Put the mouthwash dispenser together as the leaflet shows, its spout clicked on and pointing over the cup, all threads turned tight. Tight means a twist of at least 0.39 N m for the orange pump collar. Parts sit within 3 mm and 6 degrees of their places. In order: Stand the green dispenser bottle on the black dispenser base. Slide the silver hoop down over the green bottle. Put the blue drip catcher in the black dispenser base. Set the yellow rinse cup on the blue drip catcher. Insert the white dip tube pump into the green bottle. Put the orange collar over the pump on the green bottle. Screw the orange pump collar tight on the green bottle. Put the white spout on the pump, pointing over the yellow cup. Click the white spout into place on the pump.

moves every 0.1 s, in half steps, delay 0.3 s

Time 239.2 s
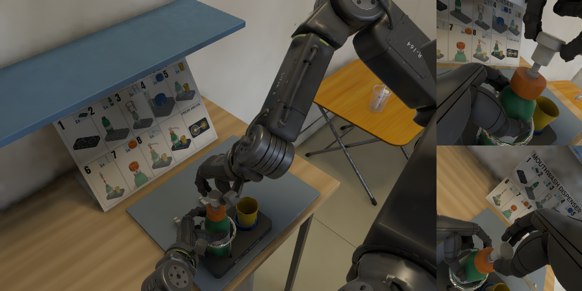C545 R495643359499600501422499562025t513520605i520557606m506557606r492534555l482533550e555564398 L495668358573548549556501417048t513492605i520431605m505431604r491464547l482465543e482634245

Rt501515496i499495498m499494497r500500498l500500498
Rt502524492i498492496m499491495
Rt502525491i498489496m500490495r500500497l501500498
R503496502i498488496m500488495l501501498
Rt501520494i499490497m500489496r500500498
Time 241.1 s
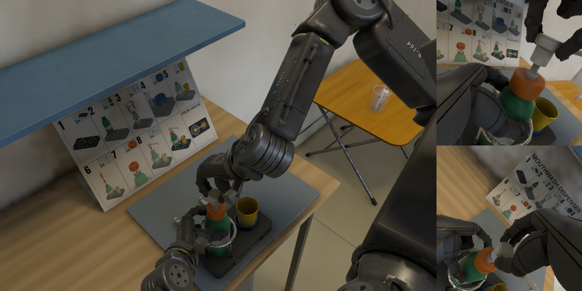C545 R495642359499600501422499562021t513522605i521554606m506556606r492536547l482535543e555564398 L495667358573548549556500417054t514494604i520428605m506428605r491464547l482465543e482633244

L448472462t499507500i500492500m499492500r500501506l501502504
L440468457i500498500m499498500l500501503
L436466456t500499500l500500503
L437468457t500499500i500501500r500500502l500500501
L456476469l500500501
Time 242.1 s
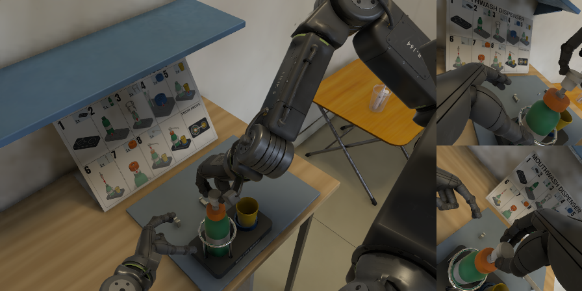C545 R495643359499600501422499562021t512522605i521554606m506556606r492536547l482535543e555564398 L477658347573548549556500417078t513506604i520416606m505415605r491466555l482467549e485627237

Ll500501501
L503500502
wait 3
R504498500500496500500
R504498500500490500500
R504498500500486500500
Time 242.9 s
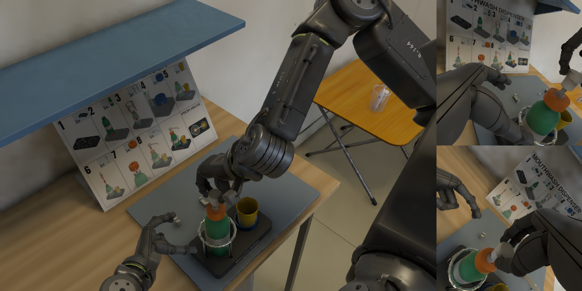C545 R495643359499600501422499562021t513522605i521554606m505556606r492536547l482535543e555564398 L477659347573548549556500417078t513506604i520416606m505415605r491466556l482468550e485627237

R503498499500484500500
R503498499499486502500e507498507
R502498501500486500500
hold
R503498499500494500500
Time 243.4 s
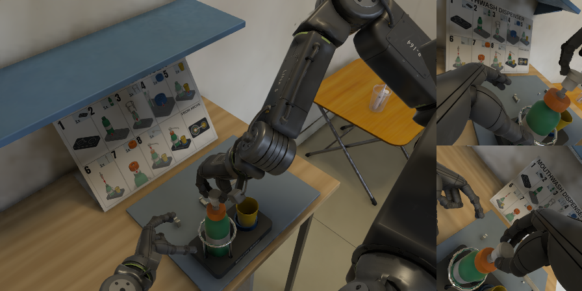C545 R495643359499600500416499555021t513522605i521554606m505556606r492536547l482535543e556564400 L477659347573548549556500417078t513506604i520416606m505415605r491466556l482468550e485627237

hold
hold
R504498500
Rt501513497i498493498m500493497
Rt500504499i499498499m500497499
Rt500499500i500501500m500501500
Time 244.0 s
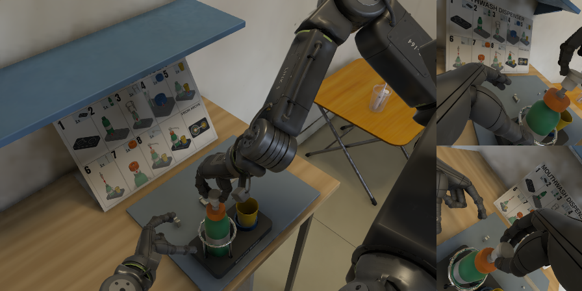C545 R495642359499600500414499551021t513521605i520554606m505556606r492536547l482535543e557563401 L477659347573548549556500417078t513506604i520416606m505415605r491466556l482468550e485627237

Rt500499500i501501500m500502500
Rt500499500i500502500m500502500
Rt500498500i500502500m500502500
Rt500495500i500507500m500505500r500499501l500500501
Rt500491500i500511500m500510500r500498503l501498502
R502494501r500499505l500498504
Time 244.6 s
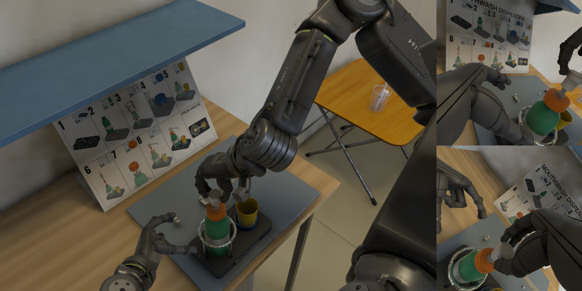C545 R495642359499600500414499551026t513519605i520557606m505558606r492536547l482535543e557563401 L477659347573548549556500417078t513506604i520416606m505415605r491466556l482468550e485627237

R503472502t500496500l500499503
R505450508499502502500t500501500i499500500m500500499r500500502
R509446534490504505500t500496500i499505500m500504500r500500502l500500501
R512458567479506510500t500490500i500510500m500510500l500500501 L504498500
R514472600469508515500t500485500i500515500m500515500r500500502l500500501e586520603
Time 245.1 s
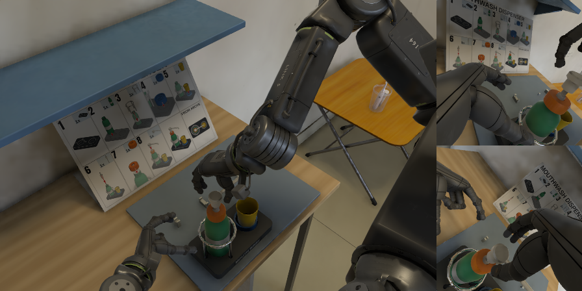C545 R495639359498600500414499551044t512511605i520567606m505568605r492534552l482533547e559562402 L477659347573548549556500417078t513506604i520416606m505415605r491466556l482468550e485627237

R515482617462510518500l501500501e601536613
R518492616459510519500t500494499r500500502l501500503e606550609
R518500605458510521500l500500501e602562597
R518514586458512521500l500500501
R516524567461512520500
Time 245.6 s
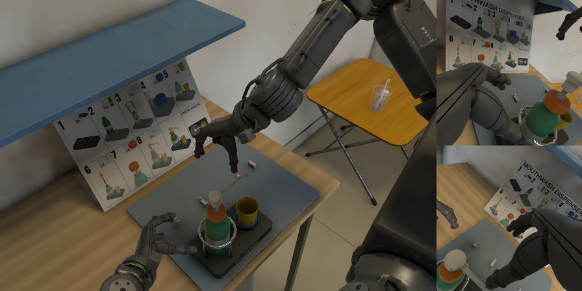C545 R497632378487597478417502556074t512496605i520583606m505583605r492534554l482533549e578566422 L478659347573548549556500417078t513506604i520416606m505415605r491466556l482468550e485627237

R516536546461514520500
R516546527461514520500
R516558508458514521500
R516566494458512521500
R518570488458512521500
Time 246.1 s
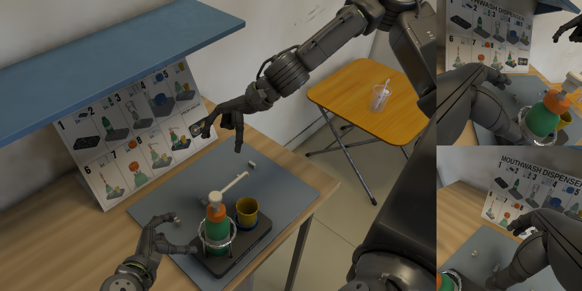C545 R499637392470582452422508562075t512496604i520583606m505583605r492534555l482533550e594582437 L478659347573548549556500417078t513506604i520416606m505415605r491466556l482468550e485627237

R523572484461512520500
R532578483467508522500e542618513 Le499500502
R544586480476504523500e553622503
R563592479488494526500e569618492
R578596479500488526500e586610484
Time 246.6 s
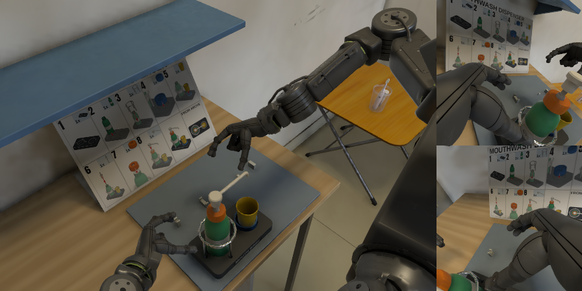C545 R503652389454559434426515565075t512496604i520583606m505583605r492534555l482533550e602606443 L478659347573548549556500417078t513506604i520416606m505415605r491466556l482468550e485627237

R580590483507486526500e591592478
R572576485508488522500
R550550489506492513500
hold
hold
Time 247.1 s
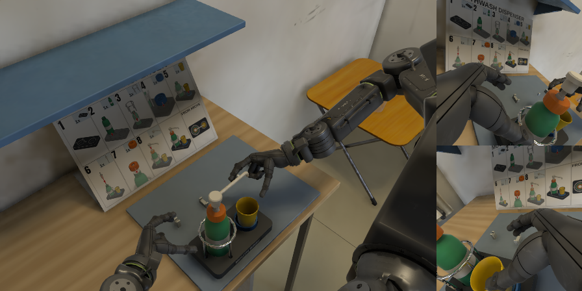C545 R517671385449548429420503560075t512496604i520583606m505583605r492534555l482533550e619629440 L478658347573548549556500417078t513506604i520416606m505415605r491466556l482468550e485627237

hold
hold
hold
hold
hold
R501498498
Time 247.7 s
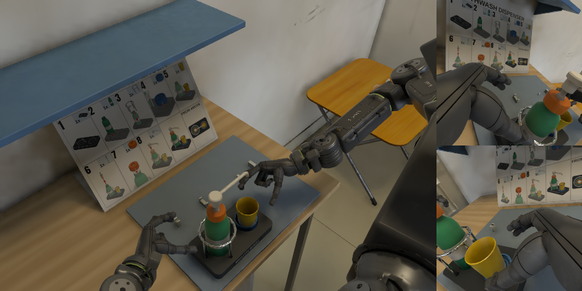C545 R520674384449548429419500558075t512496604i520583606m505583605r492534555l482533550e623631438 L478659347573548549556500417078t513506604i520416606m505415605r491466556l482468550e485627237

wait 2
R494504487
R486506477t500504500i500498500m500497500
R478510467t500505500i500496500m500495500
R477510466
R477510466500498500500i500501500m500499500
R479508470t500507501i500499500m500497500r500500499
R486506477t500501500i500498500m500499500r500499500
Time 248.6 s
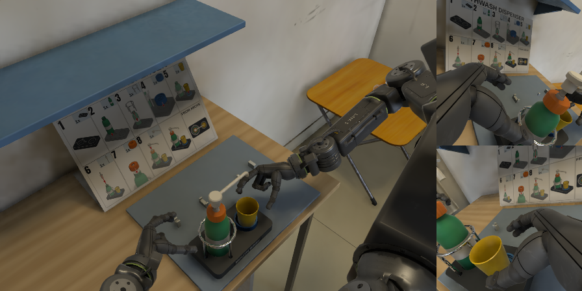C545 R517676380449548429419500558067t513500604i520580606m505579605r492534555l482533550e617635438 L478659347573548549556500417078t513506604i520416606m505415605r491466556l482468550e485627237

Rt500499500
Rr500500501
Rt500502500i500499500m500497500
Rt500504500i500497500m500495500
Rt500504500m500495500
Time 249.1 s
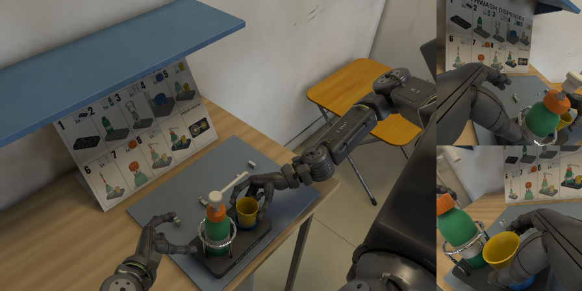C545 R514677375450548428418500557064t512501605i520578606m505577605r492533555l482533550e612638437 L478659347573548549556500417078t513506604i520416606m505415605r491466556l482468550e485627237

Rt500504500i500497500m500495500
Rt500504500i500497500m500495500
Rt500504500i500497500m500495500
Rt500504500i500497500m500495500
Rt500499500i500497500m500499500
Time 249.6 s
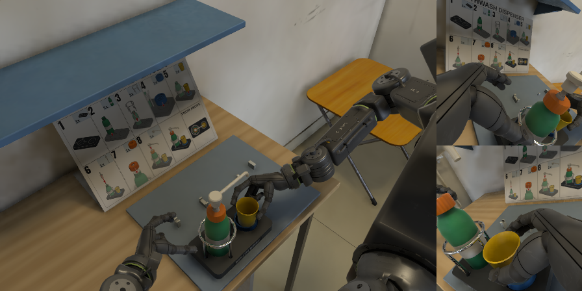C545 R514677375450548428418500557052t512507605i520574606m505570605r492534556l482533550e612638437 L478659347573548549556500417078t513506604i520416606m505415605r491466556l482468550e485627237

Ri500497500
Ri500496500
Ri500496500
Ri500495500
Ri500495500
Rt500504500i500499500m500498500r500500499
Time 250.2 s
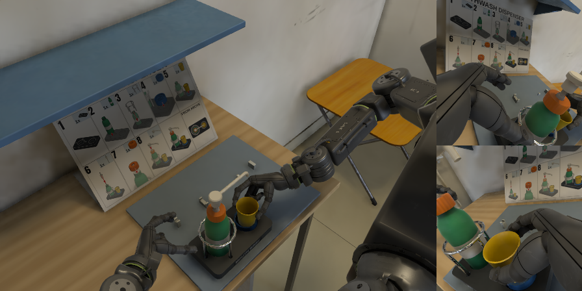C545 R514677375450548428418500557049t512507605i520568606m505568605r492534556l482533550e612638437 L478659347573548549556500417078t513506604i520416606m505415605r491466556l482468550e485627237

Rt501510499i500498499m500496499r500500498l500500499
Rt501515499i500496499m500494499r500500497l500500498
Rt501512499i499495499l501500498
Rt501513499i499492499m500492498r500500498l501500498
Rr500500498l501500498
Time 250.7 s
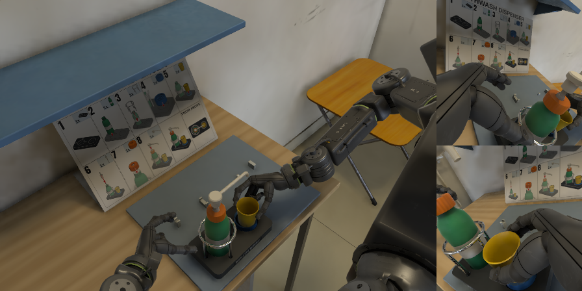C545 R514677375450548428418500557046t513509604i520567605m505567605r492534554l482533549e612638437 L478659347573548549556500417078t513506604i520416606m505415605r491466556l482468550e485627237

Rr500500498l500500498
hold
Rt500513499m500493499r500500498l500500498
R502496501
R502478501r500500498l500501498
R502460501500498500500
R499454502500488500500
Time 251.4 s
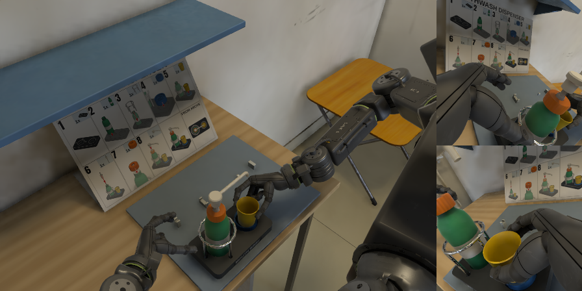C545 R514677375450548428418500557045t513509604i520566605m505566605r492534550l482533545e612638437 L478659347573548549556500417078t513506604i520416606m505415605r491466556l482468550e485627237

R497464505500478500500r499501499l500501499
R496486507500476500500
R497506508499480502500
R500512504
Rt501513499r500501499
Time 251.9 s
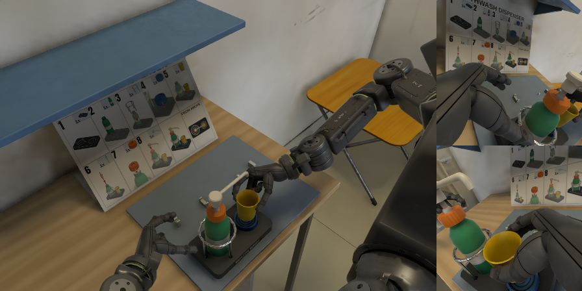C545 R513670376457548424413500549045t512509604i520566605m505566605r492534548l482535543e611631440 L478659347573548549556500417078t513506604i520416606m505415605r491466556l482468550e485627237

hold
hold
R503512499503500499500
R504526498504500498500e491506499
R504532498504500498500
R504528498
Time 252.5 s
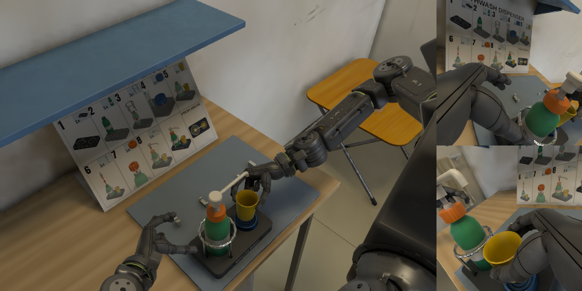C545 R513672376460547421411500545045t512509604i520566605m505566605r492535547l482535543e611631440 L478659347573548549556500417078t513506604i520416606m505415605r491466556l482468550e485627237

R503518499
hold
hold
hold
Rt500510499i500495500m500495499r500501500
